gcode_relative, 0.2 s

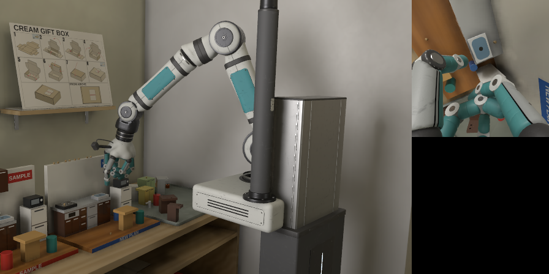R 528 232 169, 24 10 -97, 43 -90 1, 51, tips 0 -43 147, -13 4 121, 10 28 137, -9 27 137, 20 7 93. Base. Camera -687 1110 534, 66 -74 -14, -74 -67 3

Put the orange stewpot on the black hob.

G91 G1 X8.0 Y-56.4 Z3.3 A-3.3 B0.8 C6.6 S50.9
